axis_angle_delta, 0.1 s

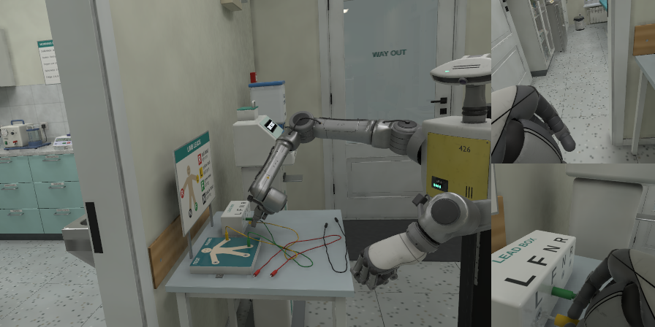R 576 -575 43, 35 -40 -85, -53 -83 17, 0, tips 18 40 122, 20 61 123, 7 49 67, -11 47 60. L 601 206 185, -9 -42 -90, -97 22 0, 10, tips 17 -32 123, 18 -70 124, 7 -47 80, -11 -43 71. Base. Camera 1110 829 652, -34 -91 -23, -93 37 -8

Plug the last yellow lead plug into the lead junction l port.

right position: 0.5 -0.2 0.0; rotation: 0.06 -0.38 0.92 0.1; thumb: 0.1 1.0 -0.4; index: 0.2 -1.0 -0.5; middle: 0.0 0.0 0.0; ring: 0.0 0.0 0.0
left position: 0.0 0.0 0.0; gripper: 1.0; thumb: 0.0 0.0 0.0; index: 0.0 0.1 0.0; middle: 0.0 0.0 0.0; ring: 0.0 -0.1 -0.1
base: 0.0 0.0 0.0
